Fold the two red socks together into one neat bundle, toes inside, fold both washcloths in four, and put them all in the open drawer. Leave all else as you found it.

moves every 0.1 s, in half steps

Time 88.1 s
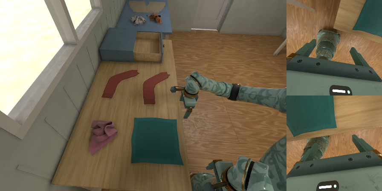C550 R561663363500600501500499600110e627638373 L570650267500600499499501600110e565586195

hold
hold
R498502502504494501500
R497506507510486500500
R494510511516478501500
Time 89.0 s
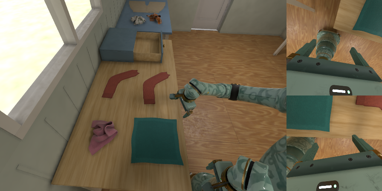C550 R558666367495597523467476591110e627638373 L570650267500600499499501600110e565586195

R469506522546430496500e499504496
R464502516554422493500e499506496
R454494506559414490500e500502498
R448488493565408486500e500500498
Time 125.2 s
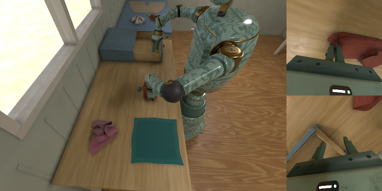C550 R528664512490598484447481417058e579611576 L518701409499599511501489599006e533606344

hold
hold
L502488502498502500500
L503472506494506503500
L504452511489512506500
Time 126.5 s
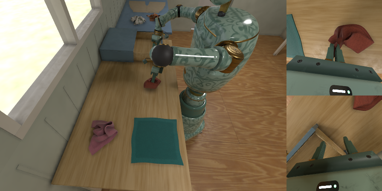C550 R528664512490598484447481417058e579611576 L522673429485597481528522593006e523582377

L517498574475520507500
L517516572475520507500
L518532568477520506500
L516548558477518506500e524558599
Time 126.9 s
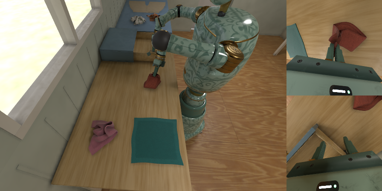C550 R528664512490598484447481417058e579611576 L526676444477591466539541582006e525584405

L513558549478516504500e521590573
L510568535482512503500e521604547
L506568523486510502500e521602527
L504556513e516584509
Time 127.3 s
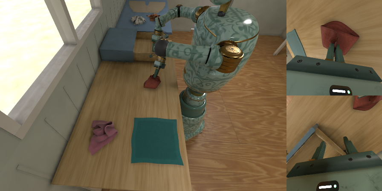C550 R528664512490598484447481417058e579611576 L528688452472585456545552572006e530604417

L501538506498504502523e509562496
L495514493e499532484
L491496485500500500500e492510477
L494492489e493502485
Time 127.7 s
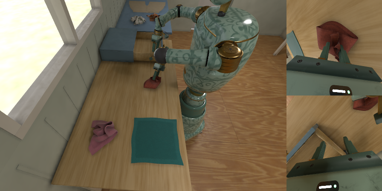C550 R528664512490598484447481417058e579611576 L527693453470584455547554570029e530612415

hold
hold
hold
L500500498
hold
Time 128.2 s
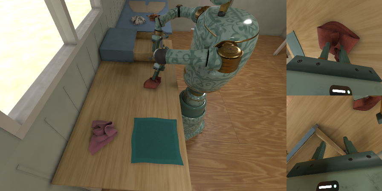C550 R528664512490598484447481417058e579611576 L527693452470584455547554570029e530612414

hold
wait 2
R500502498 L503498506
R501502494 L508496511e505512505
R500504488 L513494518e508518509
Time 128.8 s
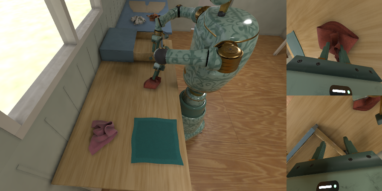C550 R528665511490598484447481417058e579611576 L528693453470584455547554570029e530613415

R501506484 L516492524e511512516
R501506482 L519484529504500497500
R500506480 L522474531511500492500
R500508480 L521460529522500486500
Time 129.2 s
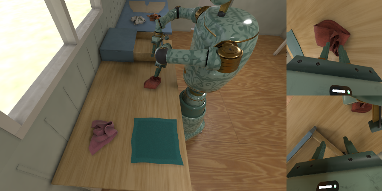C550 R528666507490598484447481417058e576613574 L532689459473586458548550572029e531613417

R500508480 L519444525531500480512
R500506480 L507440507533500478500
R502506479 L497446480529500479500e467492408
R500506480 L480462447522500484500e473498393
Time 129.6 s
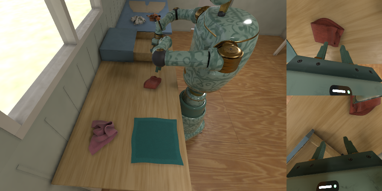C550 R528668503490598484447481417058e573615572 L533677460486597479554525581041e525609402

R500508478 L468476420512500490500e480498386
R499510474 L461484407509500494500e489498382
R500512467500500500504 L461486403507500495500e499500380
R501516449 L461486403505500495500e510500383
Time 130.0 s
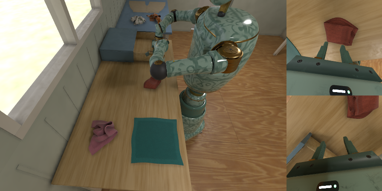C550 R528670497490598484447481417061e569618569 L526673442491599488555515582041e523609377

R502524433 L461486403505500495500
R500528421500502500500 L460486401505500495500
R501532414 L458486402507498495500
R501532413 L459486404507498495500
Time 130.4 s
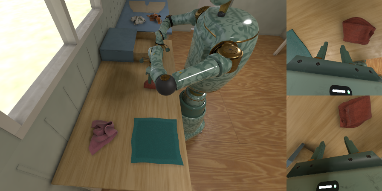C550 R529676481490598485446482418062e558626557 L518670421495600493555508583041e530608352

R501532413498502500500 L461486405505500495500
R501530416 L464486409505500495500
R501528423 L465486415505500495500
R500520441 L472490434504500497500
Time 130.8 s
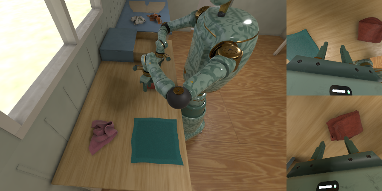C550 R529683463490598484446481418062e550633542 L510667401499600499555502583041e540606335

R501512461 L482494458
R501506484 L493496481500500500500
R501502496
hold
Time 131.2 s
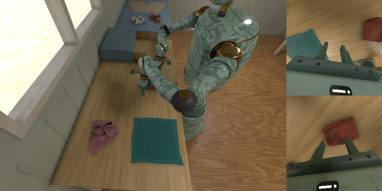C550 R529685458489598484446481418062e548635537 L508666395500600500555500583041e543606332

hold
R500502502
R498514502
R495528505
R493544505
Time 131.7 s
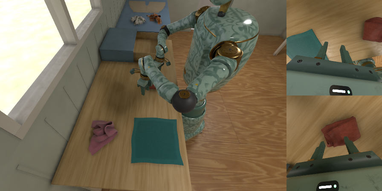C550 R529688458490598484446481418062e549637537 L508666395500600499555501583041e543606332

R495552505
R498548502
R500534500
R500520498
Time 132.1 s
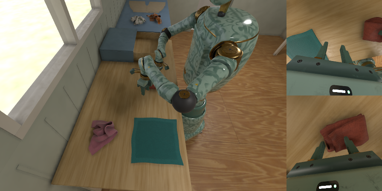C550 R528698459490598484446481418062e553641537 L508666395500600499555501583041e543606332

R500510500
R500506500
R500506500
R500506498 L500500500
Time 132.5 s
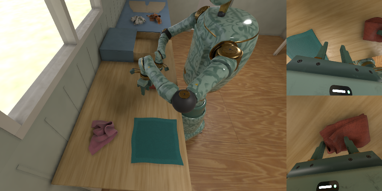C550 R528700459489598484446481418062e553642536 L508666395500600499555501583041e543606332

R500506498
R500506500
R500506500500500500491
R497506496
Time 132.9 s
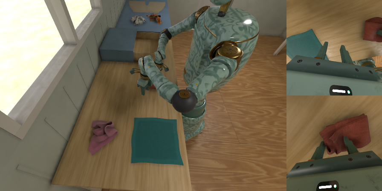C550 R528701459489598484446481418053e553642536 L508666395500600499555501583041e543606332

R494504491498500500490
R492502489
R494502491500500500490
R494502491
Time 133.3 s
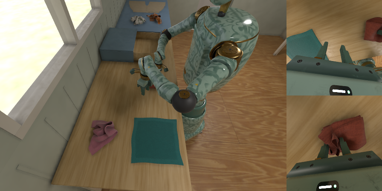C550 R526700457489598484446480418034e553643534 L508666395500600499555501583041e543606332

R494502491500500500490
R492502489
R494504491502500500490
R494504491
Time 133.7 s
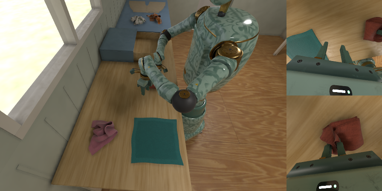C550 R525700455489598483446480418017e552643532 L508666395500600499555501583041e543606332

R494504491500500498492
R494502491500500498492
R494502491500500500494
R495502493500500500494
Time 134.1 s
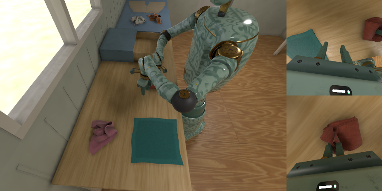C550 R524700453489598484446480418011e551643530 L508666395500600499555501583041e543606332

R497502496500500500494
hold
hold
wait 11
R497488496
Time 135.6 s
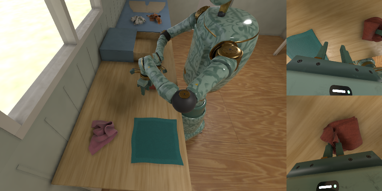C550 R523700452489598483446480418011e550642530 L508666395500600499555501583041e543606332

R494470491
R489444484
R487422482
R489408486
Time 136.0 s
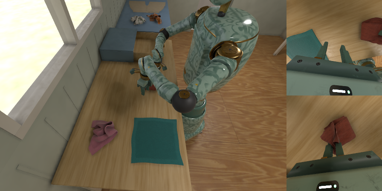C550 R521689449489598483446480418010e545637528 L508666395500600499555501583041e543606332

R495402493502500500500
R499406506502498500500
R502416524502496498500
R505438552504492497500
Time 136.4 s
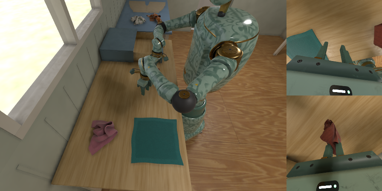C550 R521669450489598484447481417010e539624530 L508666395500600499555501583041e543606332

R507458576506486497500e515468560
R510472592506484497500e529478574
R512478600508482497500e539478580
R510482604508480497500
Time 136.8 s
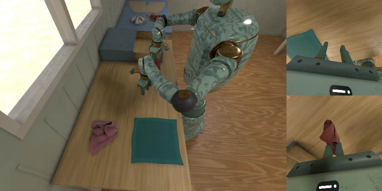C550 R522662466492599486455484412010e544618545 L508666395500600499555501583041e543606332

R511482606508480497500
R511482606508482499500
R511482606510482498500
R511484606509480496500
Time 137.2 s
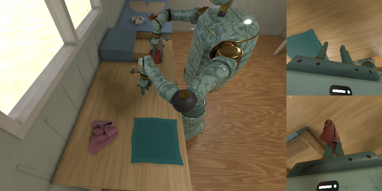C550 R524657488495599490467489406010e555612561 L508666395500600500555501583041e543606332

R511482606508480497500
R511482606508480497500
R511482606508480497500
R512486601508482497500
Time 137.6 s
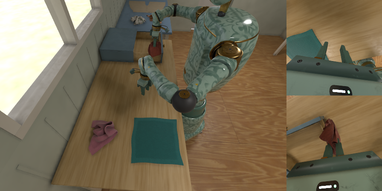C550 R526653511498600495481495402010e570607573 L508666395500600500555501583041e543606332

R511490594508484499500
R509508574506486499500
R507528550506490499500
R505550526
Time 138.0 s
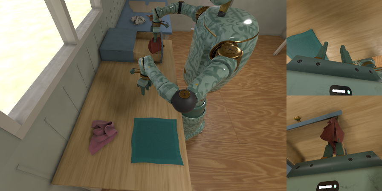C550 R528653529500600499492499400010e581605578 L508666395500600499555501583041e543606332

R503564508500498500500
R504570501496498499500
R507568503489500498500
R510564510479500496500
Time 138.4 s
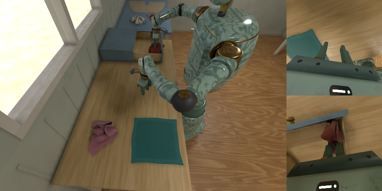C550 R529669531501600497493497400010e584610578 L508666395500600499555501583041e543606332

R512558520470498493500
R510552533468498491500
R507548541466498494500
R506544546469498497500
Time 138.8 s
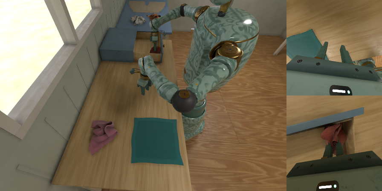C550 R531681538508596474493475403010e591610580 L508666395500600499555501583041e543606332

R504542548472500501500
R504538548474500503500
R504532546478498502500
R504522536484498503500
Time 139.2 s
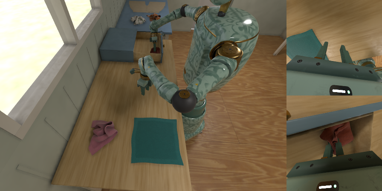C550 R532689548508590456494457410010e593612580 L508666395500600499555501583041e543606332

R502512524488500502500
R502504512
hold
R500500500
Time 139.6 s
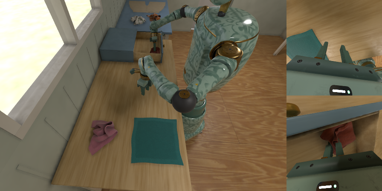C550 R532691552507587452494452412010e593612580 L508666395500600499555501583041e543606332

hold
R500500500500500500522 L502500502500500500497
R502498500 L511504504500506500500
R502496500 L522510510500512500500e504514499
R501494504 L538518518500522500500
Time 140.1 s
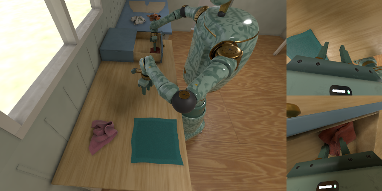C550 R532691552507587452494452412032e593612580 L510667396500600499559501581038e543607332

R500492510 L553524525500532500500
R502492520 L564528527500536500500
R503490530 L568528529500538500500
R504486536 L568530531500540500500
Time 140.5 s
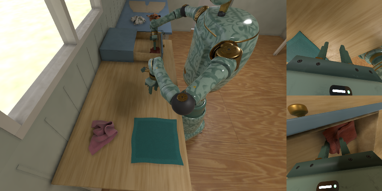C550 R532689556507587452494452412032e594611580 L522672402499600500578501563038e544612333

R503480538 L568530531500540500500
R502466534504500501500 L566530531500540500500
R500450524513498502500 L566530529500538500500
R500436510527498501500 L568530529500538500500
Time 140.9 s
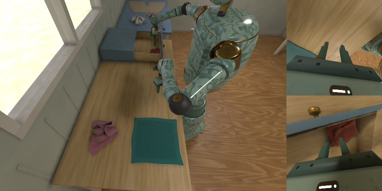C550 R533682563506589455495456411032e596607581 L537679409499600500593501537038e542618337

R498430498539500503500 L568530531500538500500
R498432488548502506500 L566530531500540500500
R498438480550504505506 L564528529500538500500
R501450461541512503500 L555524523500532498500
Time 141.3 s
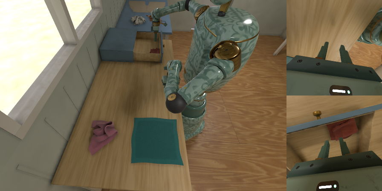C550 R532667560502599487494487401034e600599583 L551686416498600500600502509038e541626344

R506464440529520501500 L542518517500524498500
R511482415514530500500 L524510510500512500500
R514494396504538499500 L509504505500504500500
R515498390500542500500 L502500502500502500500
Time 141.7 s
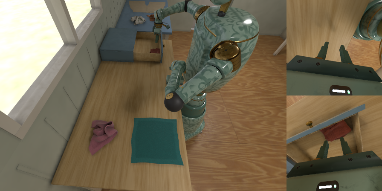C550 R534662543500600500474500403038e595603582 L557688419498600500600502498038e540630348

R515500390498542500500
R515500390498542500500
R517500389498542498500
R517498389500542498500
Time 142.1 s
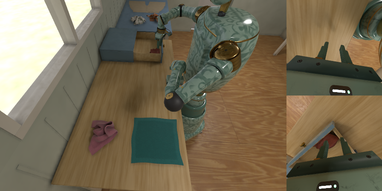C550 R538662519499600500446499416038e582611577 L557688419498600500600502497038e540630348

R517500389500542500500
R515502392498542500500
R518506395498544500500
R524520408500546500500
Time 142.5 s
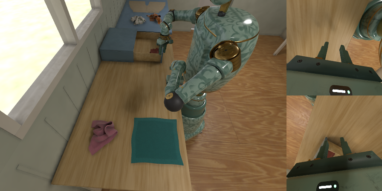C550 R542663496499600500423499437038e562617565 L557688419498600500600502497038e540630348

R531540421498550500500
R540560438498554500500
R546574451498558498500
R545576457498556498500
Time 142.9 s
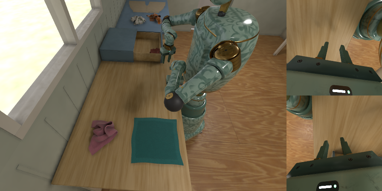C550 R549673483498600500406499466038e554626553 L557688419499600500600501497038e540630348

R542572462498552500500
R533554470498540500500
R521534480498526500500
R511516492
